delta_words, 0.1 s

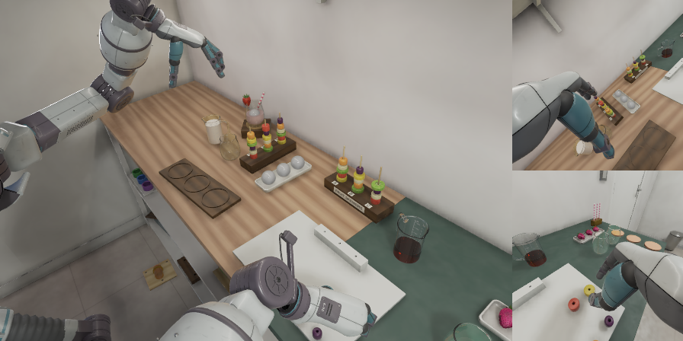R 118 678 381, 24 88 40, 86 0 -51, 23, tips 21 28 153, 22 88 155, 9 54 93. L -214 357 955, 0 100 0, -95 0 -32, 119, tips 21 14 152, 30 -130 154, 6 -130 154. Base. Camera 756, -7 60 80, 99 11 0

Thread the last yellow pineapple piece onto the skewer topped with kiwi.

R left 4 down 5 near 8 tipaway 0 close 1t500500500i500500500m500500500 L down 1 B500500500
